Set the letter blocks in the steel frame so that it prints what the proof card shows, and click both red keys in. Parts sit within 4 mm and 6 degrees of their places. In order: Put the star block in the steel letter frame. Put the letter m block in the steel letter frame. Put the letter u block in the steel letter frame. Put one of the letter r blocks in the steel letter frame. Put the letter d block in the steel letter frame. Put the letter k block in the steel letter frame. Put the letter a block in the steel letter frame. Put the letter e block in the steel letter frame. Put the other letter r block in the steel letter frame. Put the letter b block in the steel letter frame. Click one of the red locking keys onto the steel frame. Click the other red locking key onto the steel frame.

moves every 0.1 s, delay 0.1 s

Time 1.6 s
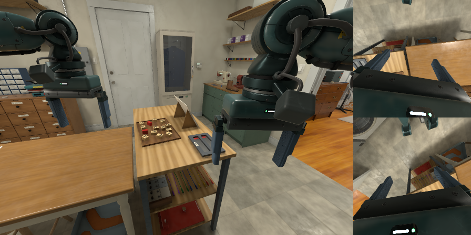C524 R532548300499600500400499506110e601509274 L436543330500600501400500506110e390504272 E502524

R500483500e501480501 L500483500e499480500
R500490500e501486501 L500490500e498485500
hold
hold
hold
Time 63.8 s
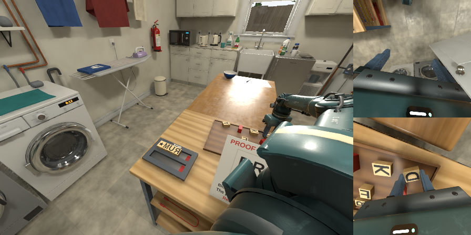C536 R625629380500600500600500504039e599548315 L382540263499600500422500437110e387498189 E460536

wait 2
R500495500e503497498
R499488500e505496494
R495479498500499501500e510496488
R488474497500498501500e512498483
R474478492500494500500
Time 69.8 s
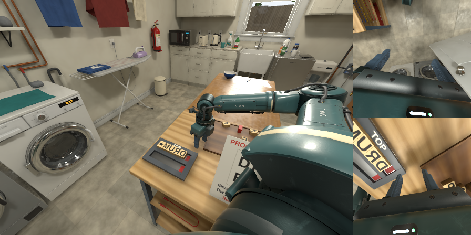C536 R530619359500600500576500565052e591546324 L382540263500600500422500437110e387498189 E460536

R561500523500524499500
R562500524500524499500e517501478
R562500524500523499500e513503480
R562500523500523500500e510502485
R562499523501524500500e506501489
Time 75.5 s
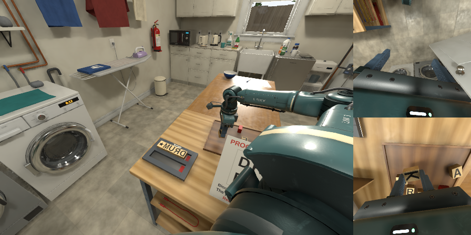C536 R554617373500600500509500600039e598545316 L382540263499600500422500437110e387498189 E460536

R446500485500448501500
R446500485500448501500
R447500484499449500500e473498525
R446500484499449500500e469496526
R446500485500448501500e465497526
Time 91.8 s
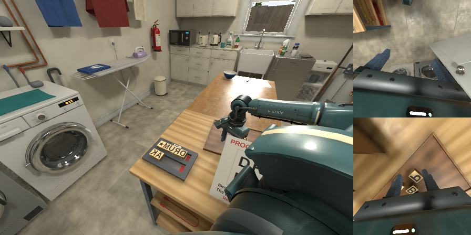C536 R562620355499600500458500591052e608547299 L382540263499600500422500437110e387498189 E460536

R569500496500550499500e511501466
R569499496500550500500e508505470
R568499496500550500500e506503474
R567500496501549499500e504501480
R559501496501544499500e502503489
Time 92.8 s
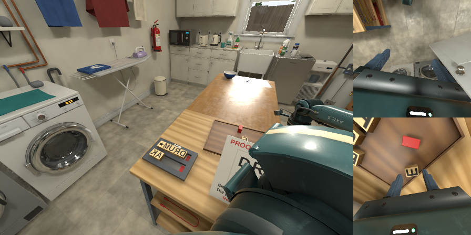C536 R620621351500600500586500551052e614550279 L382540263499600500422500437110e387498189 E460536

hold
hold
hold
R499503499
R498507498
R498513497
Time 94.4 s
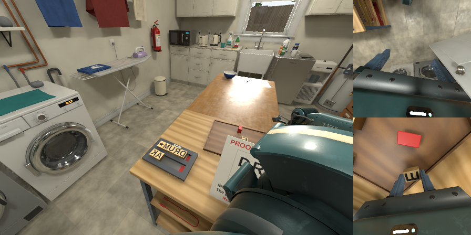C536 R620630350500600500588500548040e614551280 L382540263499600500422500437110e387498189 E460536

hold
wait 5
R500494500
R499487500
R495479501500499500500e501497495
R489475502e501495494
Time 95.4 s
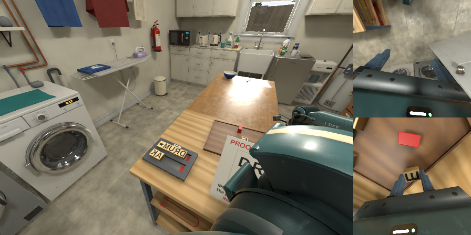C536 R620628350500600500588500548039e614550279 L382540263499600500422500437110e387498189 E460536

R473478504500497500500e500497501
R456485507500495500500
R442493510500493500500
R436499510500493500500e496499522
R434500511500493500500e494501527
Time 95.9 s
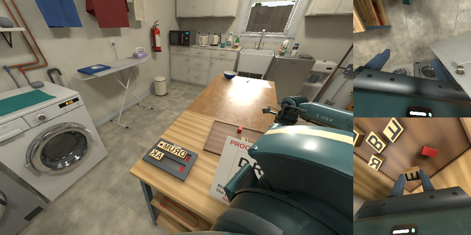C536 R603618353500600500584500554039e614548281 L382541263499600500422500437110e387498189 E460536

R435500510500493501500e491501532
R434500508500492501500e488498536
R433501506500492501500e486497537
R433500503500493500500e482497540
R433500500500493500500e479498540
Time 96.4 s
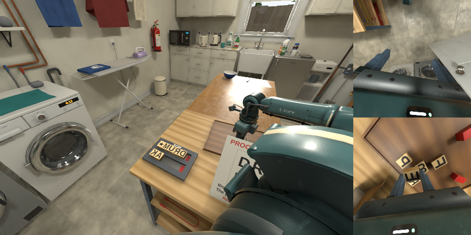C536 R572618358500600500577500564039e609547298 L382540263499600500422500437110e387498189 E460536

R433500496500492500500
R433500493500492501500
R434500489500493501500
R435500486500493501500
R436500484500493501500
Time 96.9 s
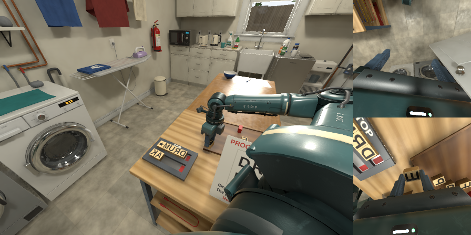C536 R537617357501600500567500574039e595545319 L382540263499600500422500437110e387498189 E460536

R436500482500492500500e455496537
R436500482500492500500e449495535
R438500483500493501500e446496529
R446503484500494501500e451500523
R455504487500495501500e457500516
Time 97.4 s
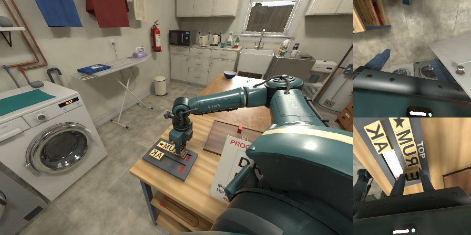C536 R500618348500600500556500583039e571544338 L382540263499600500422500437110e387498189 E460536

R470506491500497500500
R483508494500498500500
R493508497
R498505500
hold
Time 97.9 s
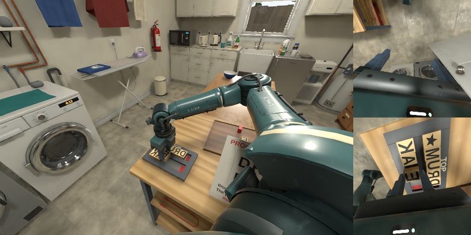C536 R486621343500600500551499586039e557545343 L382540263499600500422500437110e387498189 E460536

hold
hold
R500504501
R499509501
R499513500
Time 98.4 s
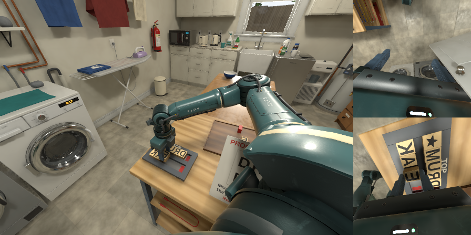C536 R485622344500600500551500586039e556545343 L382540263499600500422500437110e387498189 E460536

R499514500
R498511501
R497508502
R498504501
hold
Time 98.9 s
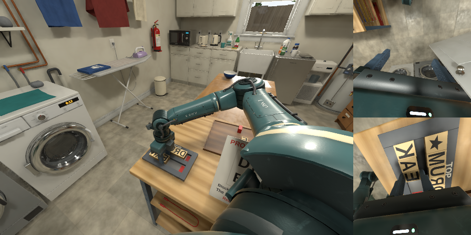C536 R485628344501600500551499586039e554548343 L382540263499600500422500437110e387498189 E460536

hold
R499501501500500501513
hold
hold
hold
R500498500
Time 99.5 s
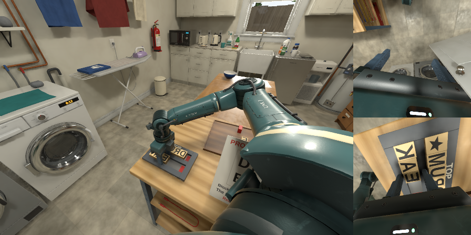C536 R485628345500600500551500586052e554548343 L382540263499600500422500437110e387498189 E460536

R500493500
R501487500
R507483502
R516482504
R532486509500499500500
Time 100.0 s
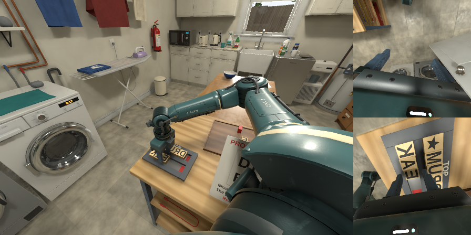C536 R486624345500600500551500586052e557546343 L382540263499600500422500437110e387498189 E460536

R547491513
R558496517500499499500
R563499518
R564500518
R564500517500499500500
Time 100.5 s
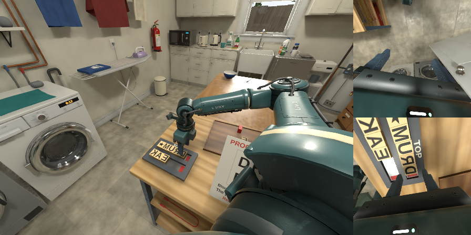C536 R510620351500600501550500587052e579545333 L382540263500600500422500437110e387498189 E460536

R565500515500498500500
R567500512499498499500
R567500507500497499500e533503459
R566500501500495500500e531505455
R565500492500494500500e529505451
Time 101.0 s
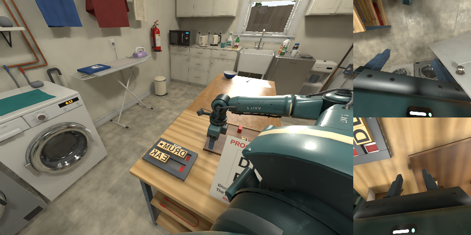C536 R544619357500600500547500588052e601545313 L382540263500600500422500437110e387498189 E460536

R562500484500493499500e525502450
R554502480500492499500e519501454
R544503480500492499500e514500460
R529505486500495500500e508500473
R516506492500497500500
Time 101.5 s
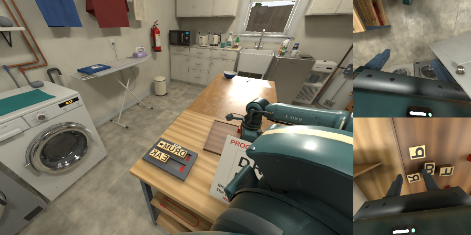C536 R572620350500600500537500593052e612547288 L382540263499600500422500437110e387498189 E460536

R506504497
R502502499
hold
hold
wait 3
R501504501500501500493
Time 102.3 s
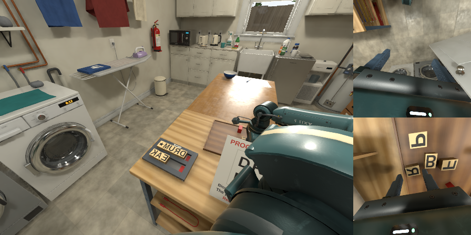C536 R578622347500600500533500594052e613547285 L382540263499600500422500437110e387498189 E460536

R502509501
R501513501
R501514501
R500512501
R500509500
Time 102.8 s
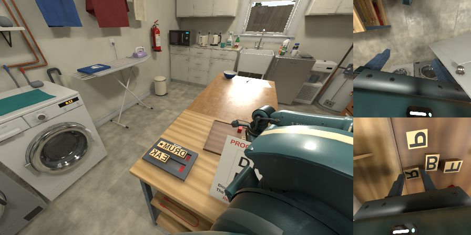C536 R579627348500600500534500594045e613547286 L382540263499600500422500437110e387498189 E460536

R500505500
hold
hold
R500500500500500500460
R500500500500501500460
R500501500500501500460
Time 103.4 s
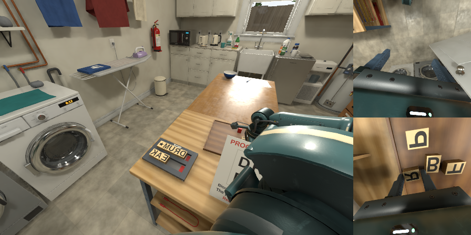C536 R579629348500600500534500594043e613547287 L382540263499600500422500437110e387498189 E460536

R500501500500500500490
R500501500500500500490
R500501500500500500490
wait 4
R500494500e501503496
R499487500
R495479502
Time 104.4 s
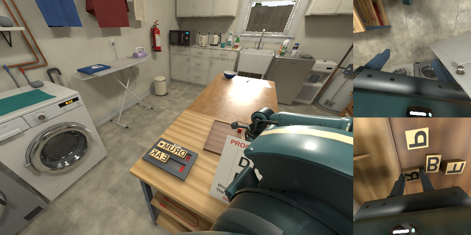C536 R579629348500600500535500594039e613547287 L382540263499600500422500437110e387498189 E460536

R489475505
R474478512500501500500
R459486518500502500500e488502535
R446494523500503500500e481502548
R440498524500504500500e474500554
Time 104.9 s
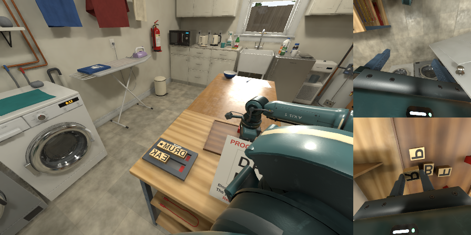C536 R569618352500600500536500593039e611547293 L382540263499600500422500437110e387498189 E460536

R436500521500504500500
R435500515500504500500
R434500505500504501500
R433500495500504501500
R436500484501504500500
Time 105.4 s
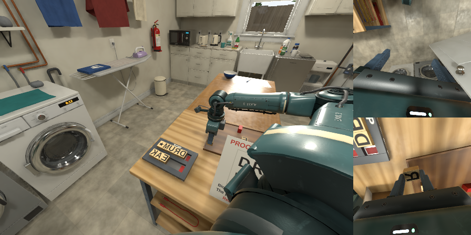C536 R536618362500600500543500590039e595545320 L382540263499600500422500437110e387498189 E460536

R439500475501504500500
R442500467500503501500e463498527
R446501463499503501500e462497524
R454502466500503501500e463498520
R462504472500503500500e466500516
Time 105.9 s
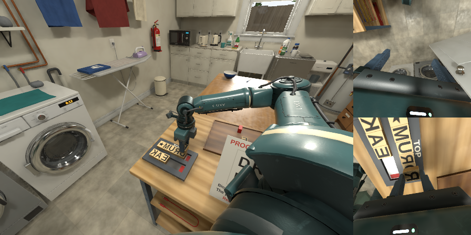C536 R504618349500600500548500588039e575544336 L382540263499600500422500437110e387498189 E460536

R475507482
R485508489
R494507495500501501500
R498505499
hold
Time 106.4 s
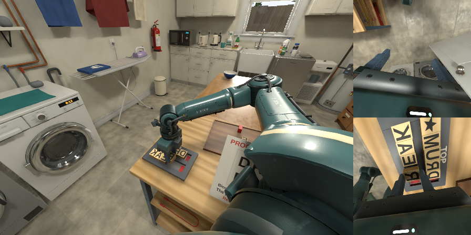C536 R492621340500600500551500586039e563545341 L382540263499600500422500437110e387498189 E460536

hold
hold
R500504500
R500510499
R500514499
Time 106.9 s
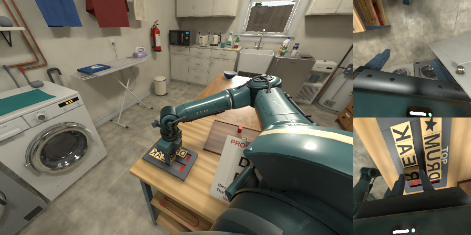C536 R492622340500600500551500586039e563545341 L382540263499600500422500437110e387498189 E460536

R500514500
R498511501
R497508501
R498504501
R499502501
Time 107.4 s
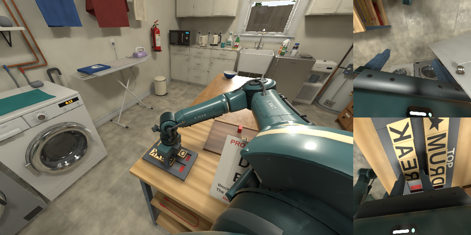C536 R491628340500600500551500586039e561548341 L382540263499600500422500437110e387498189 E460536

hold
hold
R499502501500500500513
hold
hold
hold
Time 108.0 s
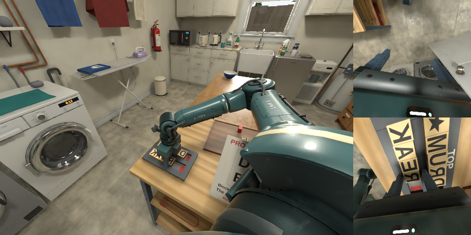C536 R491628341500600500551500586052e561548341 L382540263500600500422500437110e387498189 E460536

R500496500
R500491500
R503485501500502500500
R508481502500504500500
R520483505500510500500
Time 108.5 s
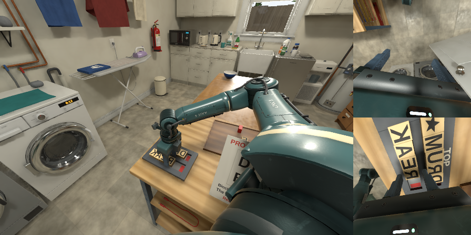C536 R492625341500600500552500586052e562547341 L382540263499600500422500437110e387498189 E460536

R535488509500517500500
R548494513500524500500
R557497515500529500500
R561499516500531499500
R562500516500531499500
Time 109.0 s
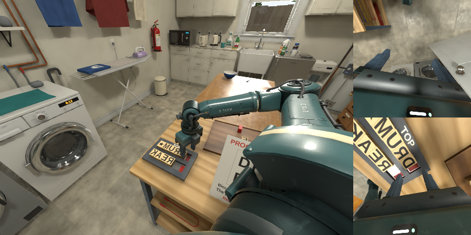C536 R511619345499600500577500563052e582546331 L382540263500600500422500437110e387498189 E460536

R562501516500531499500
R562500516500532500500
R562500517500532500500e529502461
R562500516500531499500e523505464
R560500516500531499500
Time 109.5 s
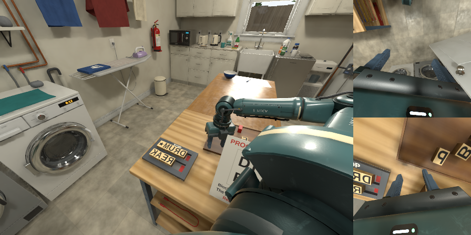C536 R543619353499600500599501511052e602545311 L382540263500600500422500437110e387498189 E460536

R560500516500531500500
R556501514500528499500
R548502512501524499500
R535504510501518499500
R521505506500511500500
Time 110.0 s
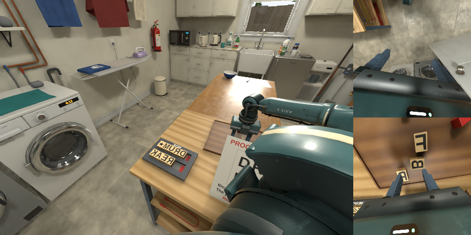C536 R573620360500600500592500460052e609547298 L382540263499600500422500437110e387498189 E460536

R510505503500505500500
R504503501
hold
hold
hold
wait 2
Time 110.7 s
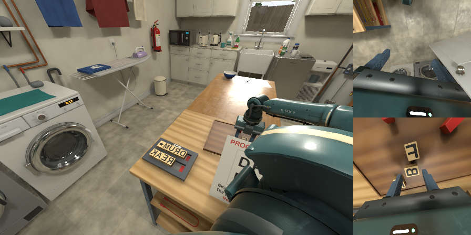C536 R579622362500600500587500450052e609546297 L382540263499600500422500437110e387498189 E460536

R499500500
hold
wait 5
R500503500500500500496e500505499
R500507499e499504502
R500513499e499501502
